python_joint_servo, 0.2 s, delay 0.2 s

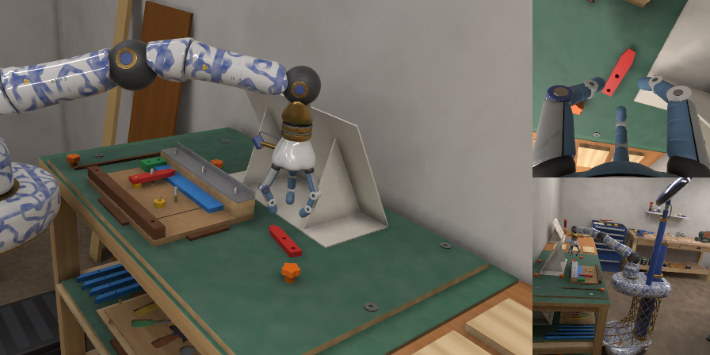R joints 30 66 -30 35 27 83 -33, 561 -404 101, 0 0 -100, 97 -24 0, 54, tips 0 -35 147, 30 18 147, -30 17 147. Torso joints 532. Base. Camera -131 -1149 593, 59 70 -39, 78 -62 8
arm.servo_j([0.527, 1.154, -0.525, 0.610, 0.474, 1.449, -0.579])
arm.gripper.move(0.054)
arm.move_thumb(0.000, -0.035, 0.147)
arm.move_index(0.030, 0.018, 0.147)
arm.move_middle(-0.030, 0.017, 0.147)
torso.move(0.532)
base.move(0.000, 0.000, 0.000)

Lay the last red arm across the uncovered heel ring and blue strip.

arm.servo_j([0.520, 1.161, -0.523, 0.637, 0.473, 1.414, -0.584])
arm.gripper.move(0.052)
arm.move_thumb(0.000, -0.034, 0.147)
arm.move_index(0.028, 0.017, 0.146)
arm.move_middle(-0.029, 0.016, 0.147)
